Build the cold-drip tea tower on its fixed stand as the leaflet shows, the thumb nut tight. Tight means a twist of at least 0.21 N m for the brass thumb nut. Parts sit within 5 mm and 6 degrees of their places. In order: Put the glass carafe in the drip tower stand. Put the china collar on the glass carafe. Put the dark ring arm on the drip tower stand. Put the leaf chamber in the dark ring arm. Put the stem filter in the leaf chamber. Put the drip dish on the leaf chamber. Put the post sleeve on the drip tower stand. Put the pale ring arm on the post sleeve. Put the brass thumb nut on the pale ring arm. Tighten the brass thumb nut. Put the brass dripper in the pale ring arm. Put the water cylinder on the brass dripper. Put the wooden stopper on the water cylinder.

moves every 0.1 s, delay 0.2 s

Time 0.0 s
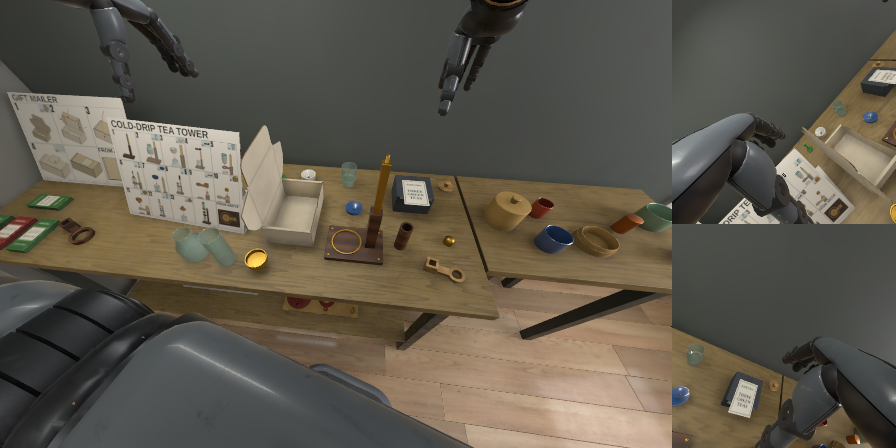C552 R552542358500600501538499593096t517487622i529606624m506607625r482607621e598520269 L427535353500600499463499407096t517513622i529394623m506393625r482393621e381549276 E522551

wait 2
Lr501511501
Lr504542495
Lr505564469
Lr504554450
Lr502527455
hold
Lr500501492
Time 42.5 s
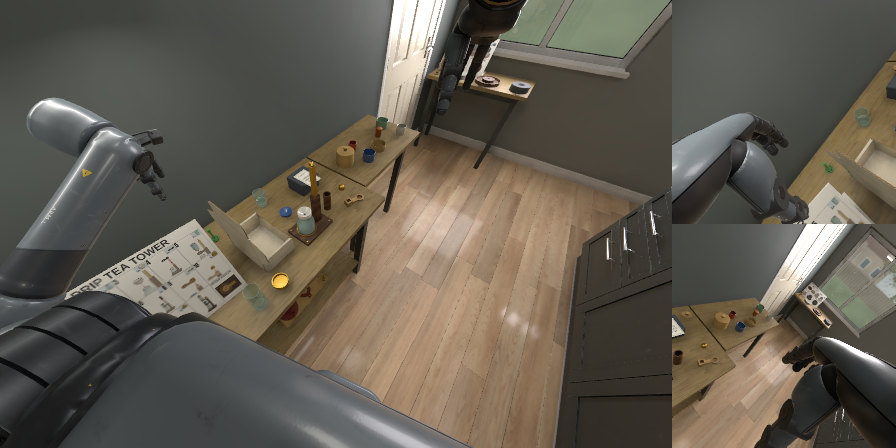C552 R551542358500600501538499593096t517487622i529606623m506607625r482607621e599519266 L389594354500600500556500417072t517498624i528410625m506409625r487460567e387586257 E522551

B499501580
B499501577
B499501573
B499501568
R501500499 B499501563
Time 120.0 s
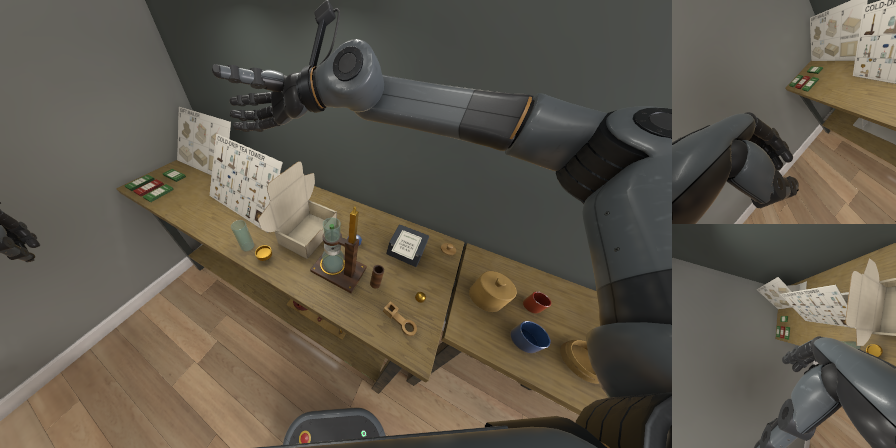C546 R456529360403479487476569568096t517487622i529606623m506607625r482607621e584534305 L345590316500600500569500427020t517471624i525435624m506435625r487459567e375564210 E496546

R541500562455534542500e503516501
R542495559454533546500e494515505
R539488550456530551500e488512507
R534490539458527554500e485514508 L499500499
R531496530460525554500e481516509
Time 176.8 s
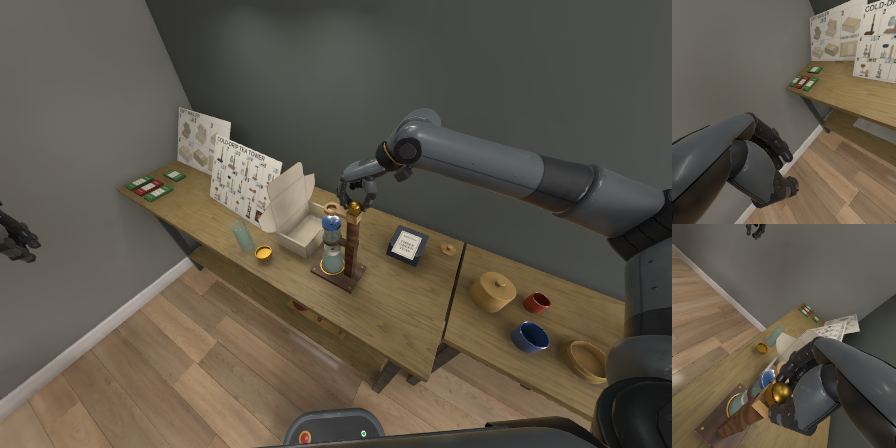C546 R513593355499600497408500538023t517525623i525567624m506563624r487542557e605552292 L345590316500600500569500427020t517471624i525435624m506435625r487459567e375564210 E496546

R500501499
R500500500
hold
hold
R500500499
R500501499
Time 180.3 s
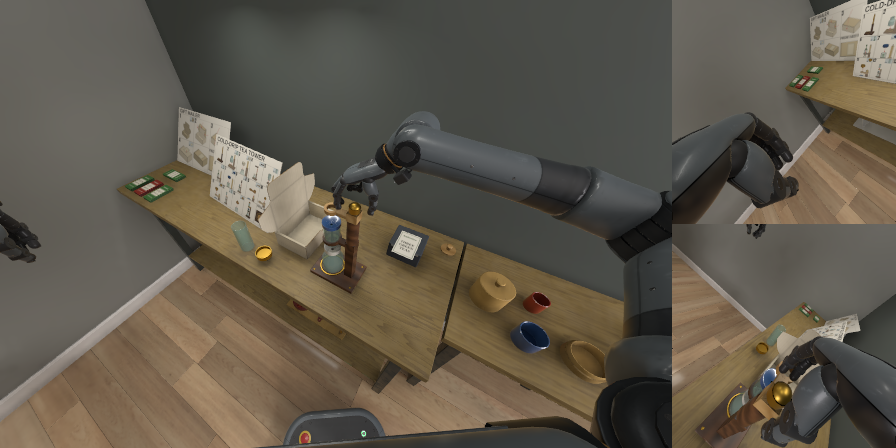C546 R513595355499600497408500538066t516505624i527587625m506588625r487540566e605552292 L345590316500600500569500427020t517471624i525435624m506435625r487459567e375564210 E496546

R502500499
R502500499
R502500499
R502500499
R502500499
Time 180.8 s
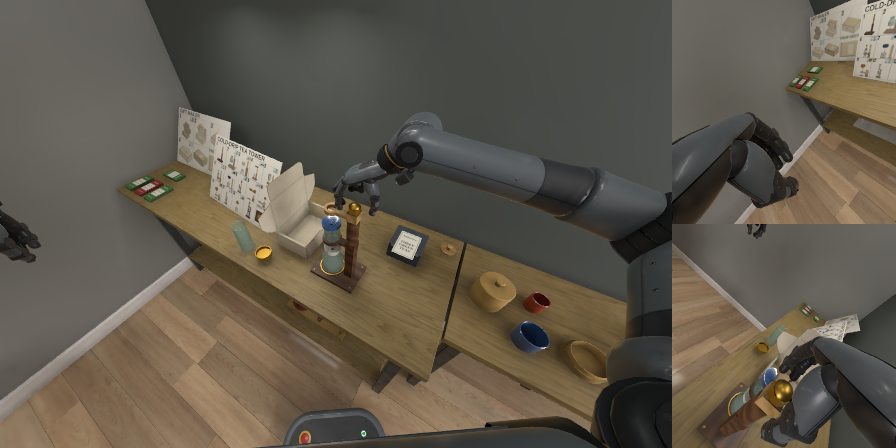C546 R514595355499600497408500538066t516505624i527587625m506588625r487540566e606552291 L345590316500600500569500427020t517471624i525435624m506435625r487459567e375564210 E496546

hold
hold
hold
R505499499
R511498497
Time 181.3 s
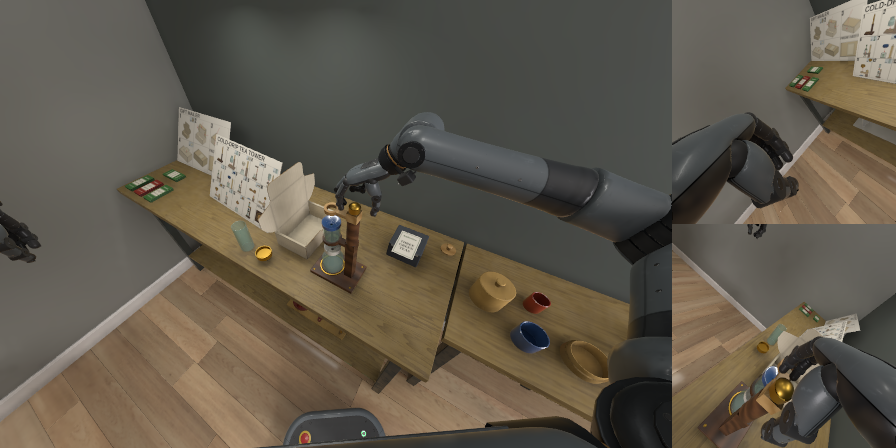C546 R515595354499600497408500538066t516505624i527587625m506588625r487540566e606552291 L345590316500600500569500427020t517471624i525435624m506435625r487459567e375564210 E496546

R515499503
R516499513
R516500516
R516501510
R515500501i500495500
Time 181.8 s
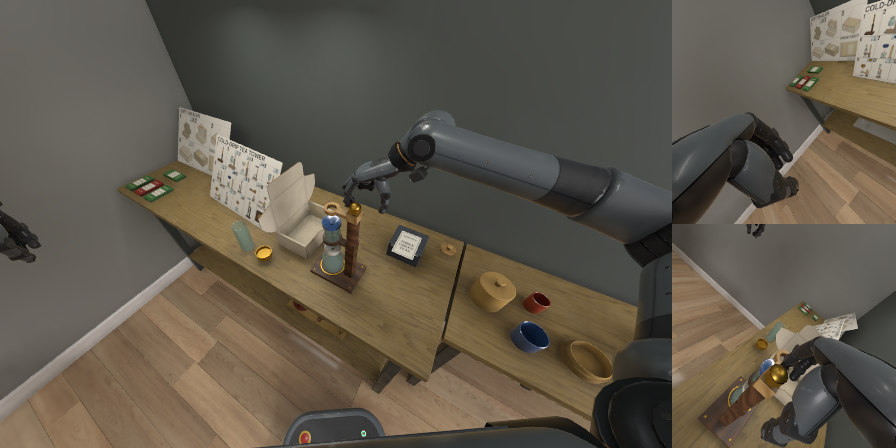C546 R521594357499600498408500538068t516505624i528592624m506588625r487540566e609552289 L345590316500600500569500427020t517471624i525435624m506435625r487459567e375564210 E496546

R514499495
R510499489i500497500
R505499484
R498500478
R490501472i500502500
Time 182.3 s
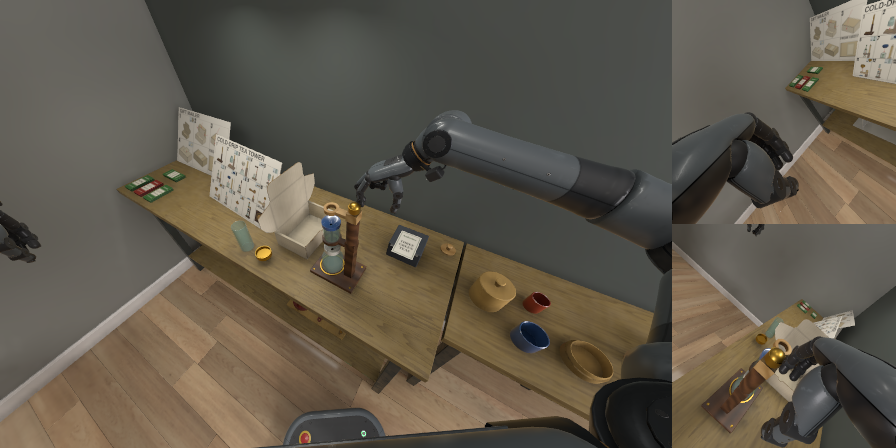C546 R528594356499600498408500539065t516505624i527585625m506588625r487540566e611551285 L345590316500600500569500427020t517471624i525435624m506435625r487459567e374564210 E496546

R485500473i500505500
R482501479
R477502486m500509501 L497501498
R475502494i500501500m500515501
R477502504m500519501 L495503500
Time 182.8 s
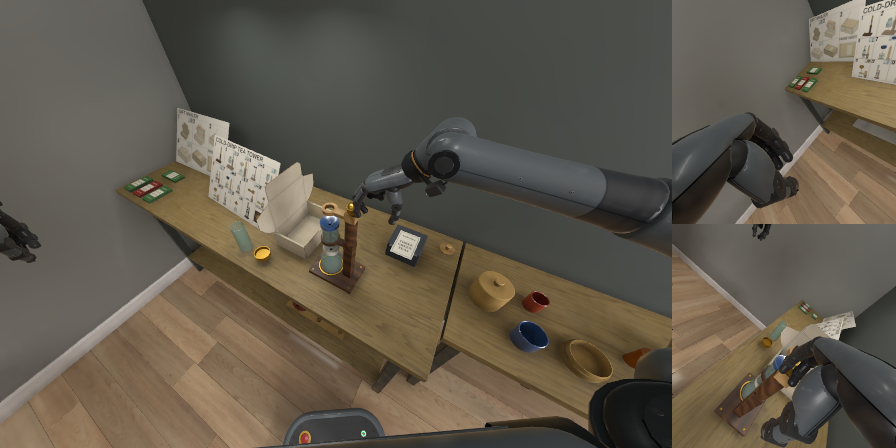C546 R524594345499600498408499540059t516505624i527587625m506575623r487540566e614549280 L344590316499600500569500427020t517471624i525435624m506435625r487459567e373564210 E496546

R483503514m500521501 L496503503
R493503522499500499500m500516500
R504502526m500507500 L503499504
R511500524m500496500 L504498502
R514498521m500492500 L502499500
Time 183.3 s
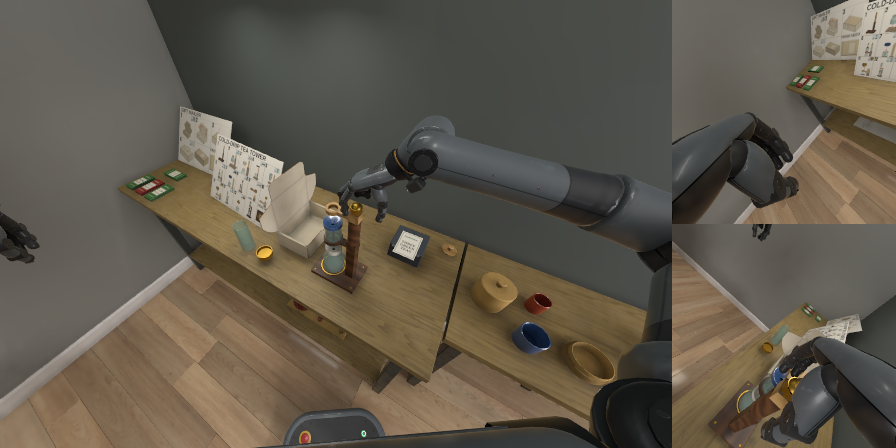C546 R518594350500600497408501539070t516506624i527587625m506596624r487540566e611552286 L345590316500600500569500427020t517471624i525435624m506435625r487459567e375564209 E496546

R515498516m500492500 L500500499
R516500509i499494500
R516501501
R514500495i500495500
R510499489
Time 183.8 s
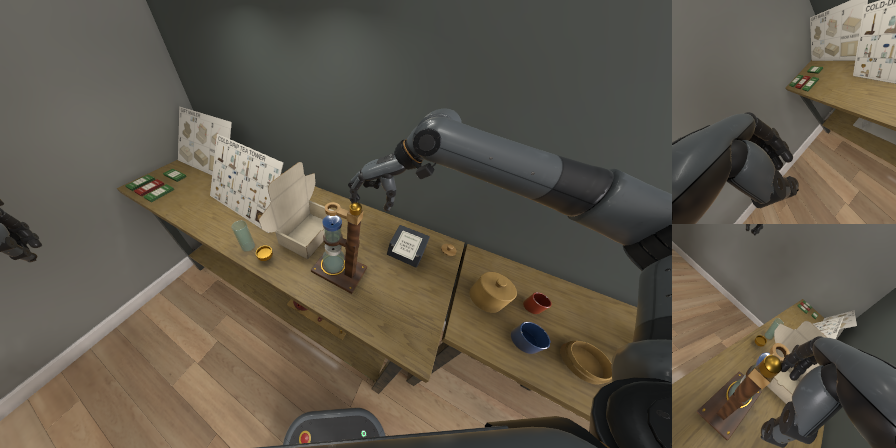C546 R525594358500600497408501539067t516505624i527589624m506589624r487540566e609553288 L345590316500600500569500427020t517471624i525435624m506435625r487459567e375564210 E496546

R504499485i500500501 L498500498
R497500479i500502500
R490500473
R486501474i501506500 L500500499
R482501480 L499500498
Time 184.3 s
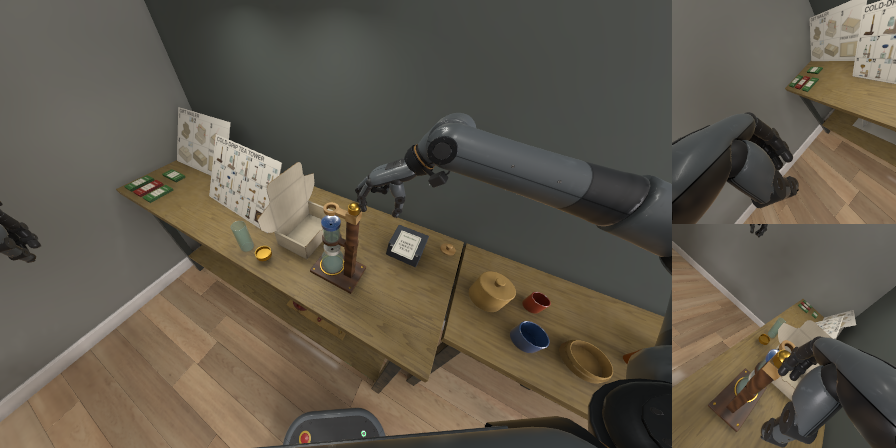C546 R528594351500600497408501539064t516505624i527582625m506588624r487540566e613551282 L345590316500600500569500427020t517471624i525435624m506435625r487459567e374564210 E496546

R477501485i500501500m500507501
R475502493m500514502 L495502497
R476503503m500519502
R483504513m500520501
R494504522m500518501
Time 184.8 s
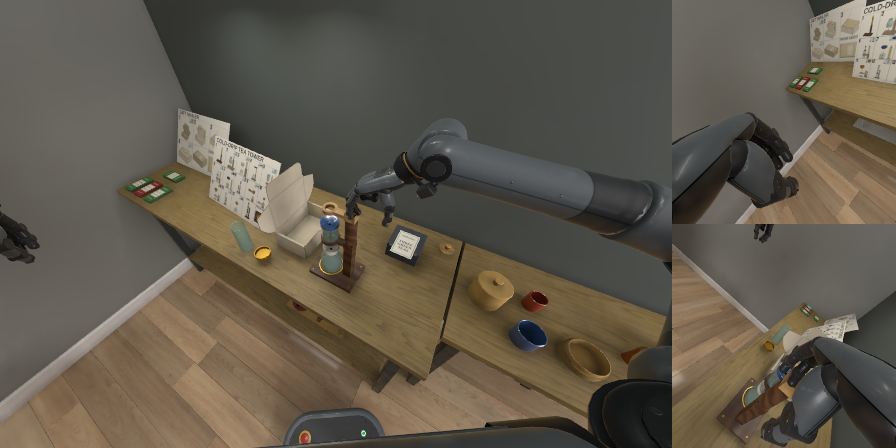C546 R520593345499600498408500539061t516506624i527588625m506578624r487540566e613551284 L344590316500600501569501428020t517471624i525435624m506435625r487459567e374564212 E496546

R504502527m500508499 L503499505
R511500524m500496500 L504498502
R514499520m500492500 L502499500
R515498516m500492500
R516499510i499495500 L500500500
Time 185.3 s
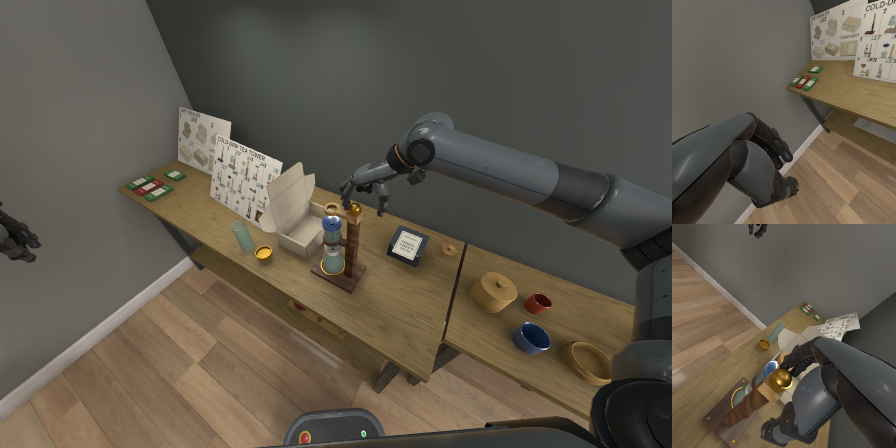C546 R520594355499600497408501538071t516506624i528592624m506594625r487540566e608554288 L345590316500600500569500427020t517471624i525435624m506435625r487459567e374564210 E496546

R516501501i499494500
R515501495
R510499489
R504498485i500500501 L499500498
R497500479i500502500
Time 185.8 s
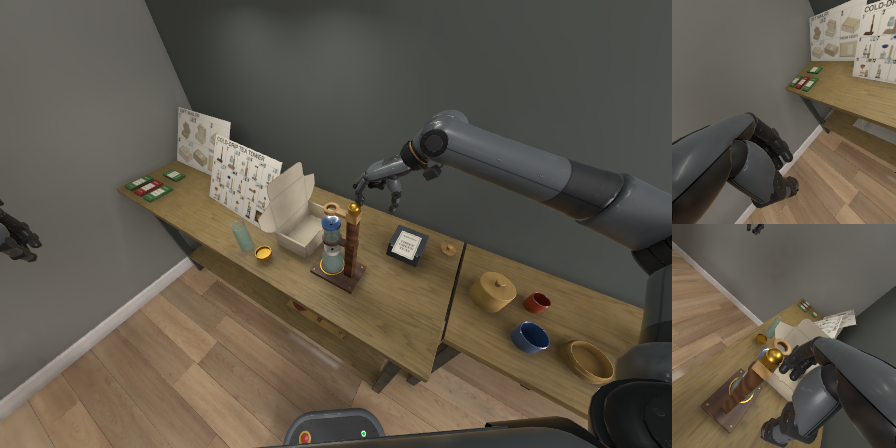C546 R528594357499600497408501539065t516505624i527586624m506588624r487540566e610554286 L345590316500600500569500427020t517471624i525435624m506435625r487459567e374564210 E496546

R490501473 L499500499
R486500475i501506500 L499500499
R482501480
R478502485i500501500m500507501 L497501498
R476503493m500513501
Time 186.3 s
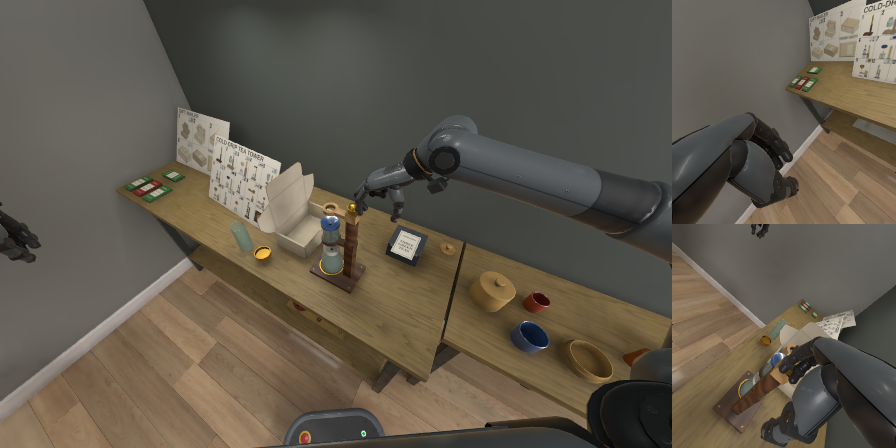C546 R525594347499600498409500541062t516506624i527588625m506579624r487540566e614551280 L344590316500600500569500427020t517471624i525435624m506435625r487459567e373564210 E496546

R479504504m500515502 L495503500
R485505513m500515501
R495504522m500516501 L501501504
R504502527m500509500 L503500505
R502500520m500501500 L503499503
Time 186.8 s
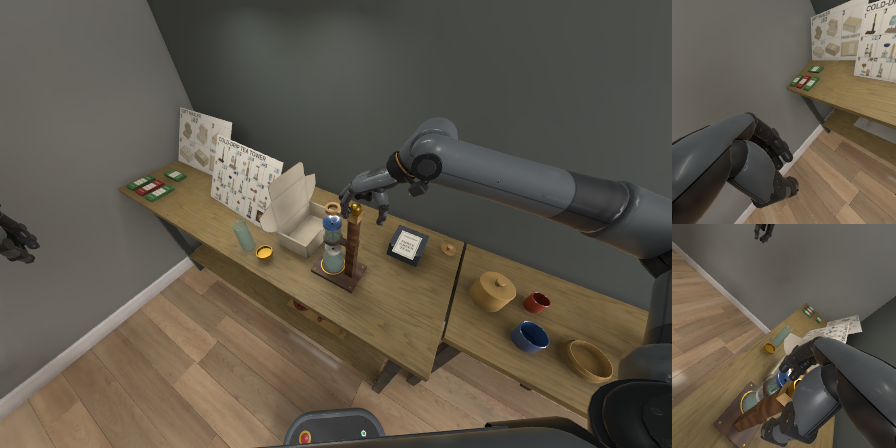C546 R518594347500600498408501539068t517506624i527588625m506591625r487540566e612554286 L345590316500600500569500427020t517471624i525435624m506435625r487459567e375564211 E496546

R493499510m500494500
R491499504m500492500
R495500501 L499500499
hold
hold
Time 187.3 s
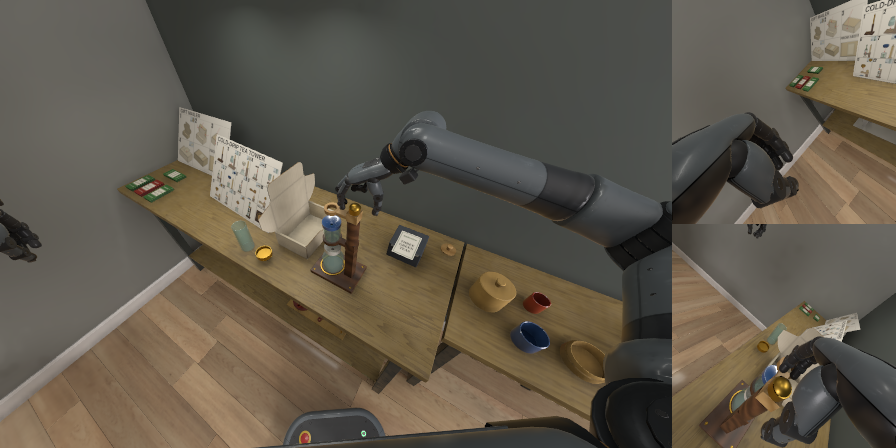C546 R516594355500600497408501539067t516505624i527588625m506589625r487540566e607556291 L345590316500600500569500428020t517471624i525435624m506435625r487459567e375564211 E496546

R500500500i500499500 L501499499
R497500500500498500500t500505500i499494500m500494500
R495500501500496500500t500511500i499488500m500488500
R494501502500490500500t500511500i499488500m500488500 L499501500
R495501502501483501500t500509500i500495500m500495500
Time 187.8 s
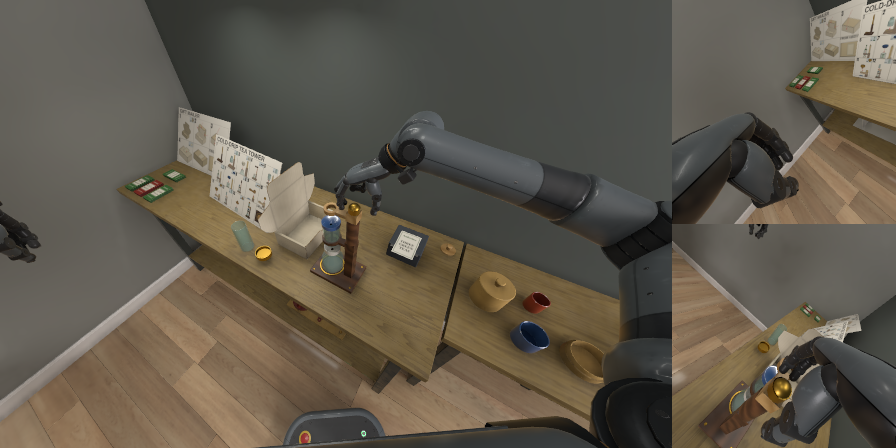C546 R515594355500600497407501537061t517507624i527585625m506585625r487540566e606556292 L345590316500600500569500427020t517471624i525435624m506435625r487459567e374564210 E496546

R498501501501474501500t500503500i500497500m500497500
R500500500500467501500t500502500m500498500
R500499500500463501500i500498500
R500500500500463501500t501507499i500495500m500495499r500500498
R500500500500470501500t500501500i500499500m500500499r500500501
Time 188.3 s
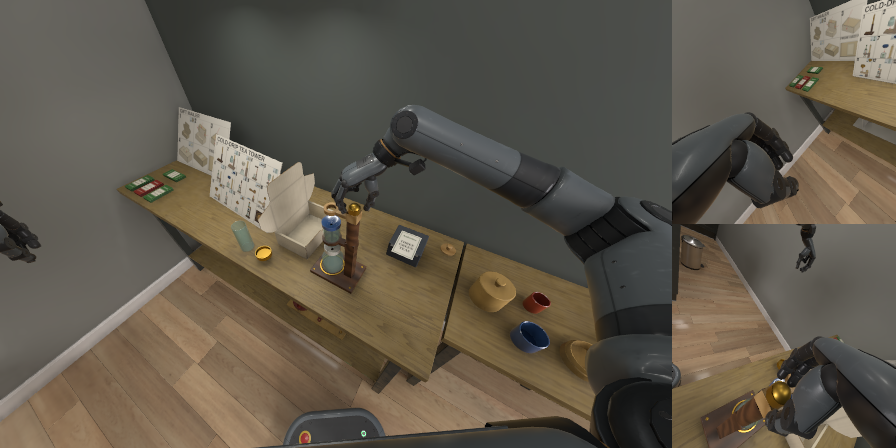C546 R514595355499600497400499492042t517517624i526576625m506575625r487540566e599559297 L345590316500600500569500427020t517471624i525435624m506435625r487459567e374564210 E496546

R500500499500479500500m500501500r500500501e482497511
R501500499500489500500i500502500
R501500499500496500500
hold
hold
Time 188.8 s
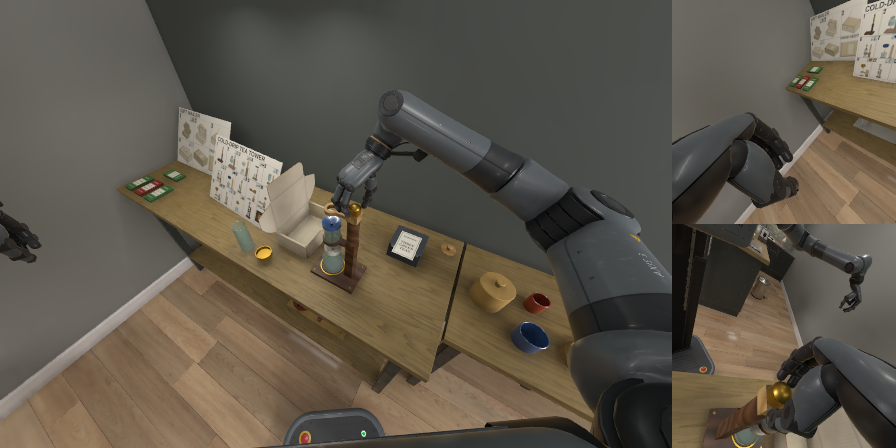C546 R514595355499600497412498452039t517519624i526574625m506575625r487540567e589560304 L345591316500600500569500427020t517471624i525435624m506435625r487459567e375564210 E496546

Rt500504500i500497500m500497500
Rt500506500i500495500m500495500
R499500501m500495500
Rt500505500i500495500m500495500
Rt500505500i500495500m500495500
Rt500502500i500497500m500495500
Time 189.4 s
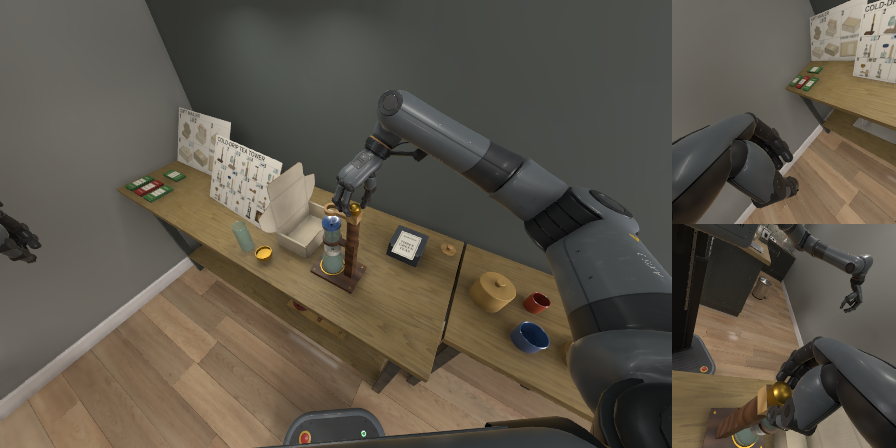C546 R514595355499600497412498452031t517523624i526571625m506571625r487540567e588560304 L345591316500600500569500427020t517471624i525435624m506435625r487459567e375564210 E496546

Rt500499500i500500499m500495500
Rm500497500
Rt501511497i499494498m500496498r500500499
R501500500t502521495i499489498m500493497r500500497
Rt502520494
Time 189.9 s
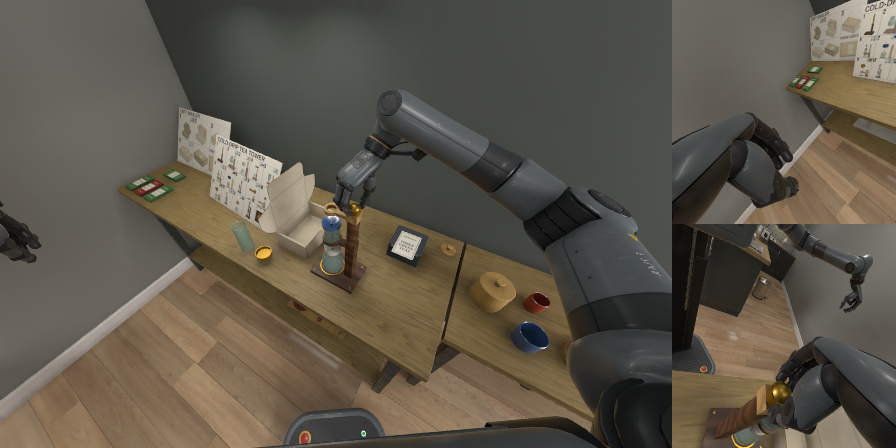C546 R513595355499600497412498452027t517524624i526569624m506565625r487540567e588560304 L345591316500600500569500427020t517471624i525435624m506435625r487459567e375564210 E496546

R500499500500502500500t502518495m500493497r500500497
R499499500500505499500r500500497
R499499500500510499500t502518495i499489497r500500497
R499500500500517500500r500500497
R499500500500530499500
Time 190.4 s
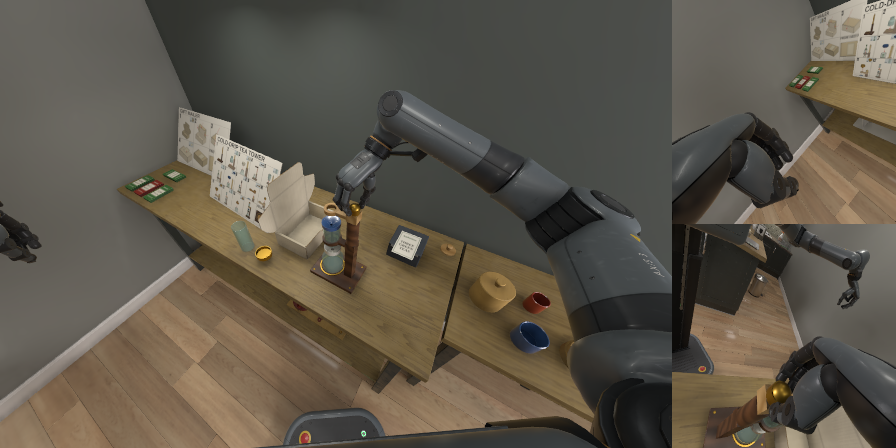C546 R513595355500600497410499457023t517526623i525568625m506565624r487540563e588560304 L345590316500600500569500427020t517471624i525435624m506435625r487459567e375564210 E496546

R499499500500542499500t502520494m500493497r500500497
R499500500500546499500t502522493i499489497m500492497e531489478
R499500501500547499500t503524493i499487497m500491497r500501497
R498500501500547499500t504525492
R498500501500547499500
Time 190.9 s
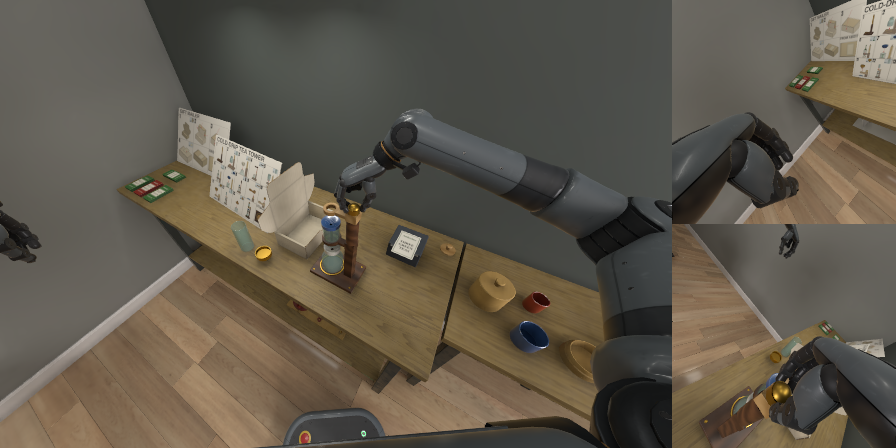C546 R513595356500600497403501524023t516526623i525567624m506564624r487540559e601557296 L345590316500600500569500427020t517471624i525435624m506435625r487459567e374564210 E496546

R498500501499547499500r500501499
R498500502499548498500r500502499
R498500502500548498500
R498500502500548498500
R498500503499548498500
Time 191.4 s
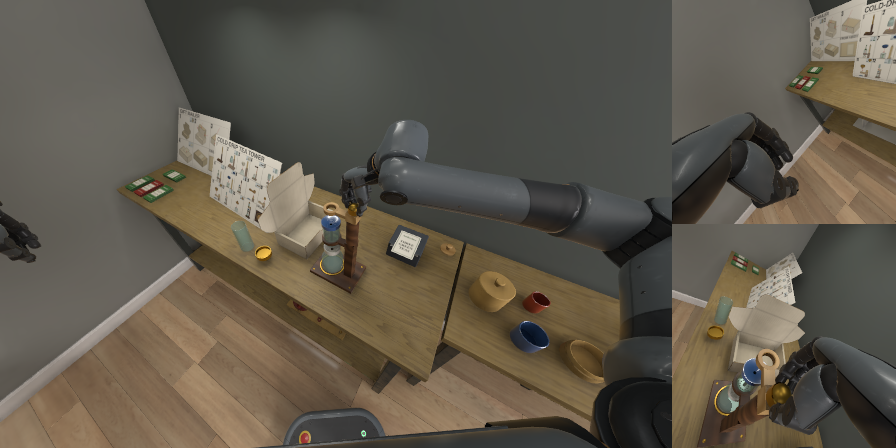C546 R513595355499600497459503591023t515525624i525566624m506563624r486543556e605555292 L345590316500600500569500427020t517471624i525435624m506435625r487459567e374564210 E496546

R498500503499546497500
R498500503500536497500
R498500503500524498500t507527492i499490497e478500513
R498500503499512499500
R498500503499504499500t509527491
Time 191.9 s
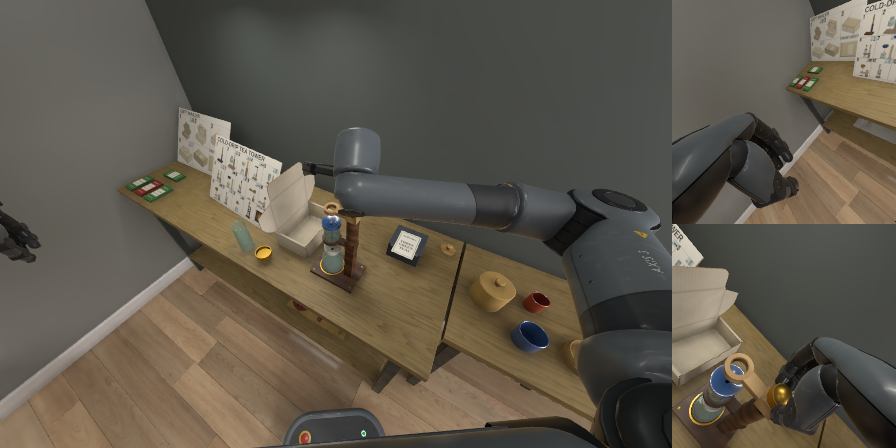C546 R513595356499600498535502594023t513525624i525565624m506564624r486543556e591559303 L345590316500600500569500427020t517471624i525435624m506435625r487459567e374564211 E496546

hold
hold
R499501501500500500500
hold
hold
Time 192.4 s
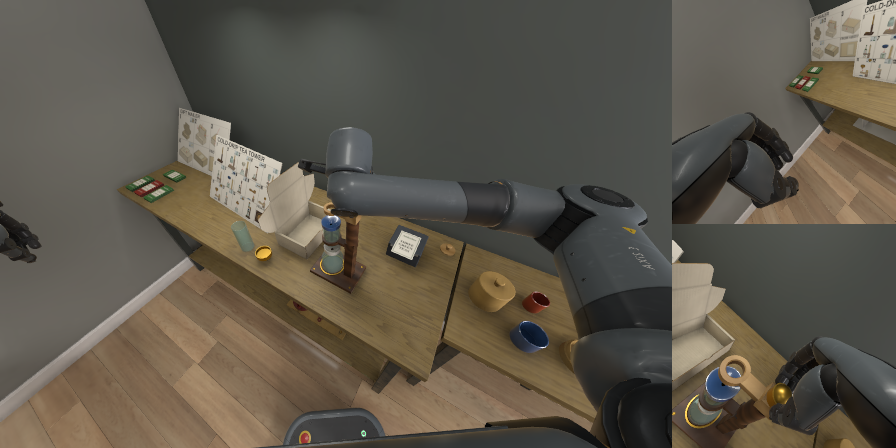C546 R513595356499600498541502591023t515525624i525565624m506564624r486543556e588558304 L345590316500600500569500427020t517471624i525435624m506435625r487459567e374564211 E496546

hold
R498500503498499499500t506523493i499491497m500493497
R498500504498496499500t502510498i500496499m500497499
R498500504499490500500t500499500i500501500m500501500
R498500503499483500500
R498500502499470501500t500500499i500503500m500502500
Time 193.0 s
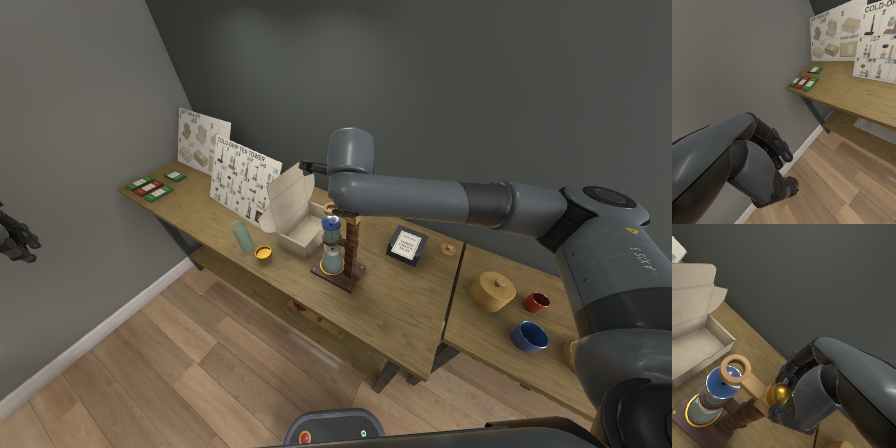C546 R513595356499600498539502592023t516525624i525565624m506564624r486543556e589558304 L345590316500600500569500427020t517471624i525435624m506435625r487459567e374564211 E496546

R499500501500458501500t500500499i500503500m500502499e531495479
R502500500500453501500t501498499i500505500m500505499
R504500500500453502500t501496500i501507500m500509500r500499505 L502499500
R503500500500453502500
R502501501500453502500t501498500r500499505
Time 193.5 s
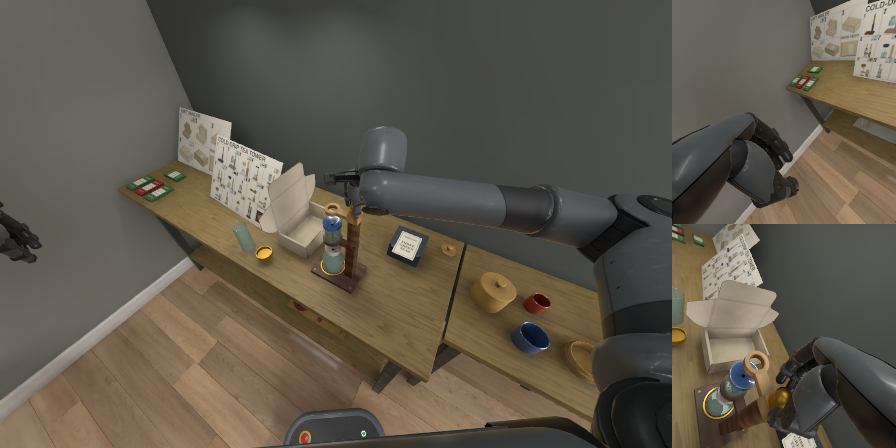C546 R513595356500600497478503597032t516520623i526569624m506567624r486543556e602557296 L345591316500600500569500427020t517471624i525435624m506435625r487459567e375564210 E496546

R501501501500453502500t500501500r500499505
R500500501499453502500r500499505
R499499500499452502500r500499504 L499500499
R500500500500452502500r500499503
R500500500500452502500 L500500500
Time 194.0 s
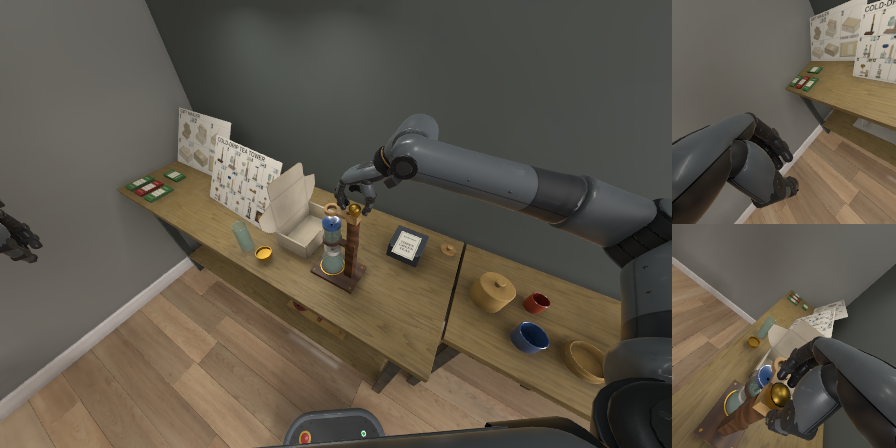C546 R513595356500600498410501543040t517518623i526575624m506575624r487541564e605555292 L345591316500600500569500427020t517471624i525435624m506435625r487459567e375564210 E496546

R499499499499453501500
R499500499499463501500
R499500499499475501500
R500500498499487500500
hold
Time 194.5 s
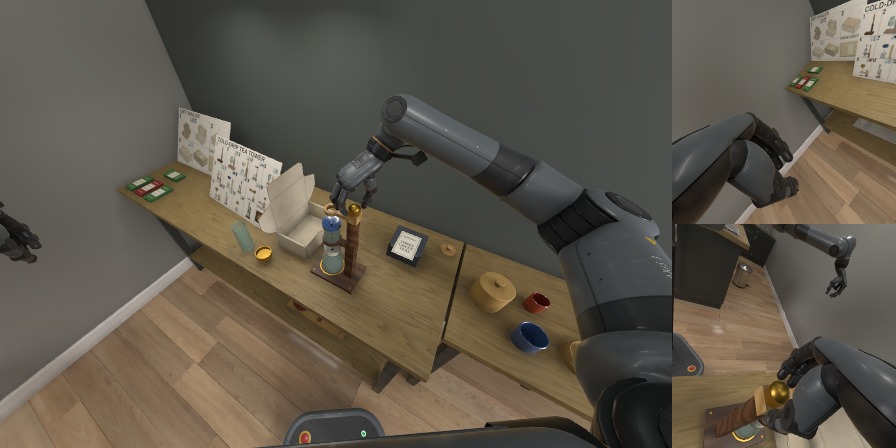C546 R513595356499600498407499462040t517519623i526575624m506575624r487540567e591559303 L345591316500600500569500428020t517471624i525435624m506435625r487459567e375564210 E496546

hold
R501500500500500500500
R500500500t500503500i500498500m500498500
Rt500505500i500496500m500496500
Rm500496500
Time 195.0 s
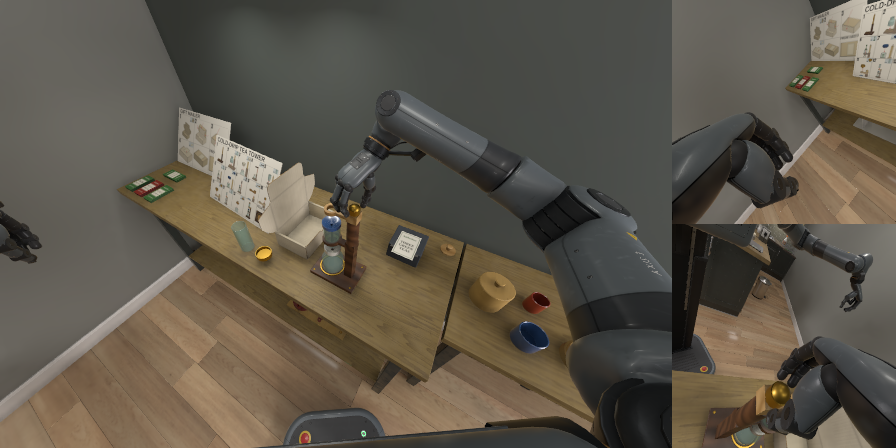C546 R513595356500600497412498452040t517519623i526575624m506575624r487540567e587560304 L345591316500600500569500427020t517471624i525435624m506435625r487459567e375564210 E496546

Rt500504500i500496500m500496500
Rt500504500i500496500m500496500
Rm500496500
Rt500499500i500496500m500496500
Ri500501500m500496500
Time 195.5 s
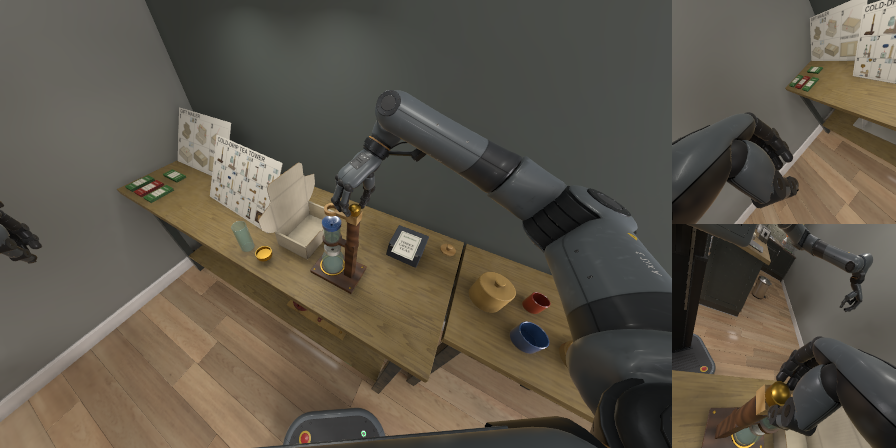C546 R513595355500600497412498452029t517524624i526570624m506570624r487540567e588560304 L345591316500600500569500427020t517471624i525435624m506435625r487459567e375564210 E496546

Rm500496500
Rm500496500
R501500500t500501500m500501500
Rt501510498i500496499m500497498r500500499
Rt501515497i499493499m500494498r500500497
Rm500494498
Rt502515496i499493498m500493497r500500497
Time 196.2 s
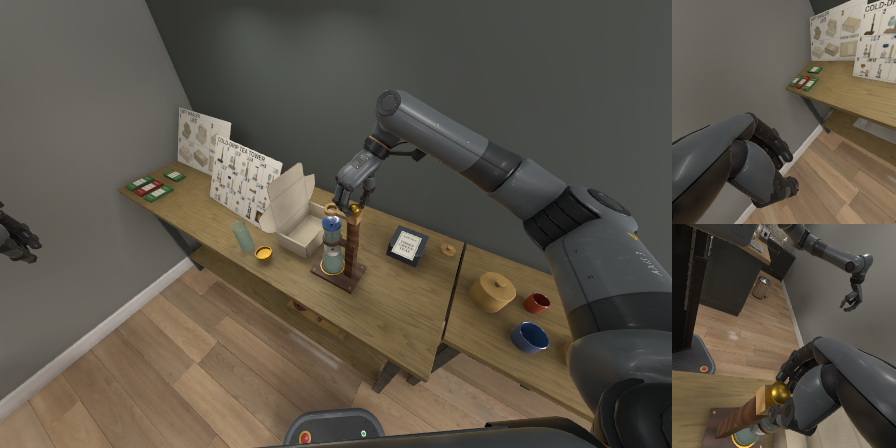C546 R513595355500600497412498452025t517525623i526569624m506565624r487540566e588560304 L345591316500600500569500427020t517471624i525435624m506435625r487459567e375564210 E496546

R500500499500502500500t502517495i499491498m500491497r500500497e503497499
R500500499500504500500t502519494m500491496r500500497e505496498
R500499499500510500500t502521494i499490497m500490496r500500497
R501499499500516500500t503523493i499488497m500489496r500500497
R500499499500522499500t504525492m500488496
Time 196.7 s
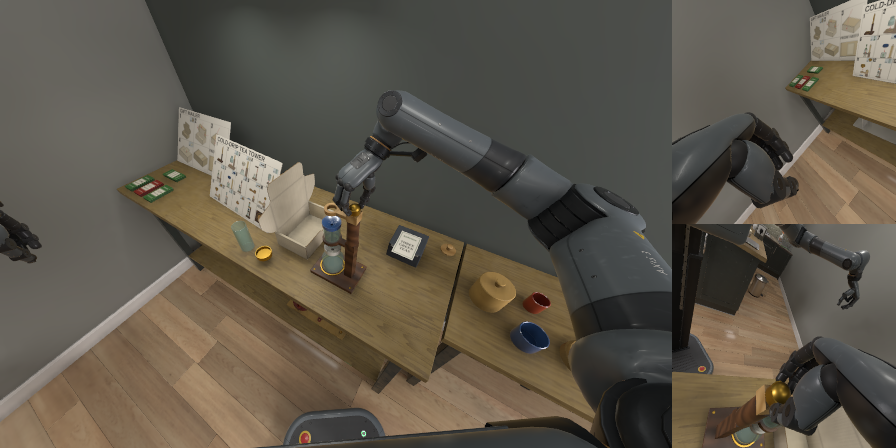C546 R513595355500600497410498456023t516527623i525568624m506564624r487540562e589558304 L345591316500600500569500427020t517471624i525435624m506435625r487459567e375564210 E496546

R500499499500526499500t505528490i499486496m500487494r500501497
R500500499500528499500
R500500499500529499500t506528490i499487496m500487494
R500500499500529500500r500501499
R499499499500528500500e515490488
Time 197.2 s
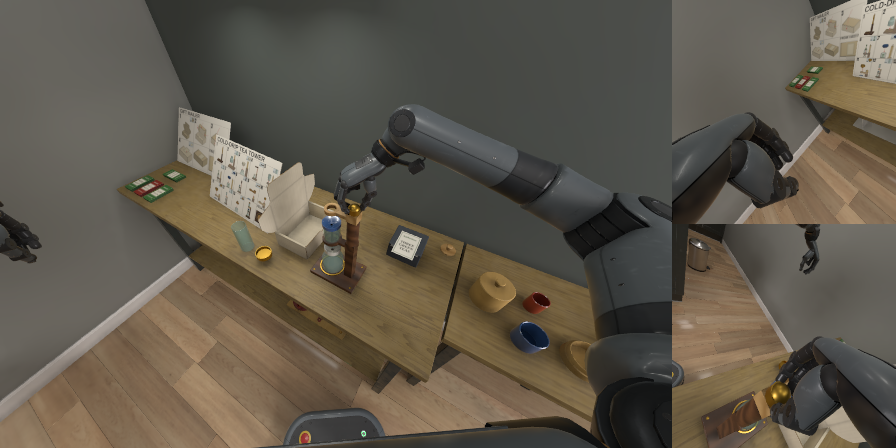C546 R513595355500600497400500501022t515527623i525567624m506563624r487541558e598558298 L345591316500600500569500427020t517471624i525435624m506435625r487459567e375564210 E496546

R499499499500528499500
R499499499499528499500
R498500499499528499500
R498500499500528499500
R498500499500529499500
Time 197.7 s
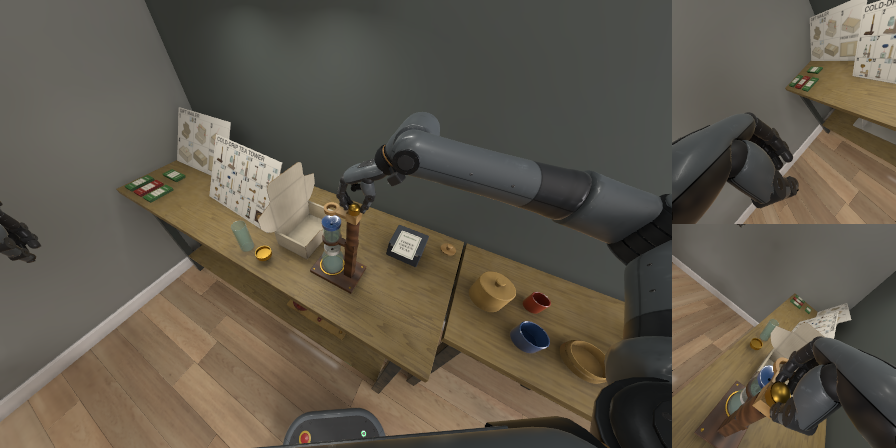C546 R513595355499600497415501553022t515526623i525567624m506563624r487542557e606553292 L345590316500600500569500427020t517471624i525435624m506435625r487459567e374564210 E496546

R498500500500529499500
R497500500500528499500
R497500500499528498500
R497500501499528498500t507529490m500488495r500501499
R497500501500529499500
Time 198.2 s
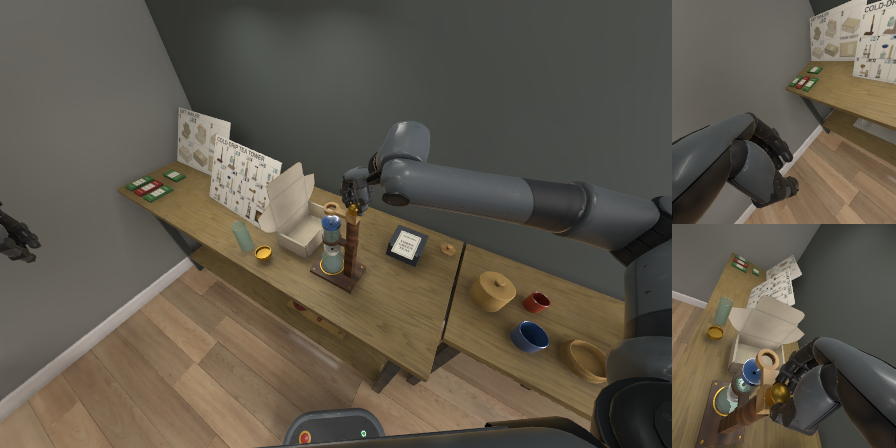C546 R513595356499600498455502589022t515526623i525566624m506563624r487542557e605554292 L345590316500600500569500427020t517471624i525435624m506435625r487459567e374564210 E496546

R497500501500529499500
R497500501499528499500e481500515
R497500502499528499500
R497500502500528498500
R497500502500525498500
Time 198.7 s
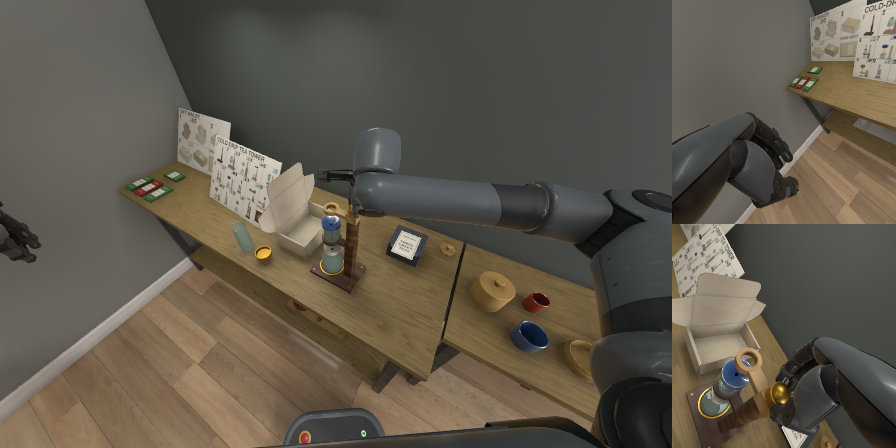C546 R514595355499600497507503600022t515526623i525566624m506563624r486543556e598556298 L345590316500600500569500427020t517471624i525435624m506435625r487459567e374564210 E496546

R497500503499520499500
R497500503499512500500t508530489
hold
R497500503500501500500
hold
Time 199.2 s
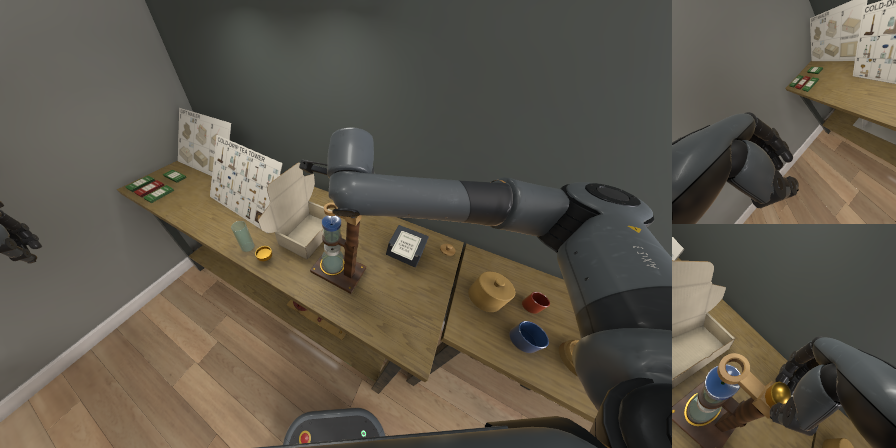C546 R514595355500600497541503591022t515526623i525566624m506563624r486543556e589557304 L345590316500600500569500427020t517471624i525435624m506435625r487459567e374564211 E496546

R499501501
hold
hold
hold
R500500501500500500500
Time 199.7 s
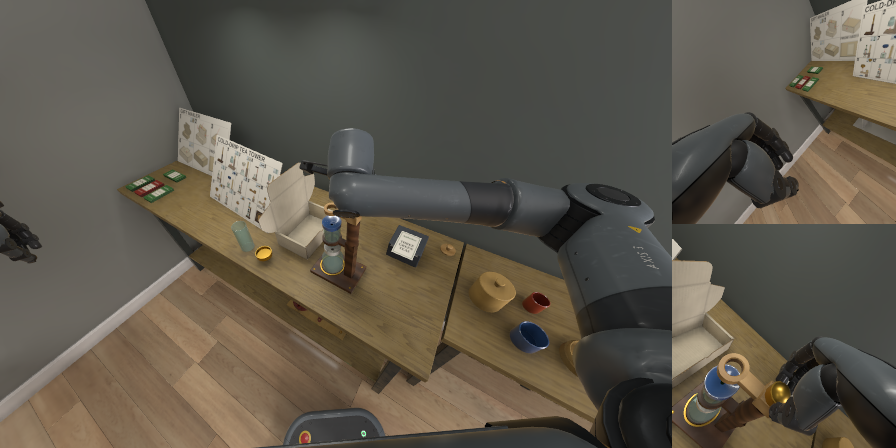C546 R514595355500600498542502591022t516526623i525566624m506563624r486543556e590557304 L345590316500600500569500427020t517471624i525435624m506435625r487459567e374564210 E496546

hold
hold
hold
R500500501
hold
hold
